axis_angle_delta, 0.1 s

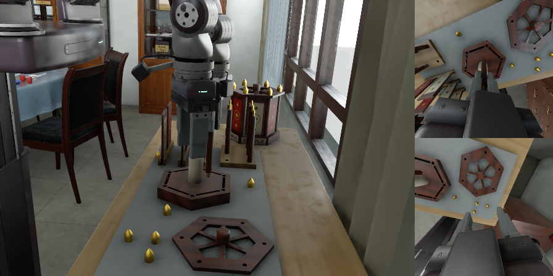R 432 -282 234, 1 0 -100, 44 -90 0, 58. L 455 -40 199, 0 1 -100, -49 -87 0, 15. Base. Camera 497 -927 471, -5 94 -32, 100 7 4

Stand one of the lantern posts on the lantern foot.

right position: 0.0 0.0 0.0
left position: -2.3 -4.7 -0.3; rotation: -0.93 0.33 -0.18 0.5; gripper: 0.7
base: 0.0 0.0 0.0
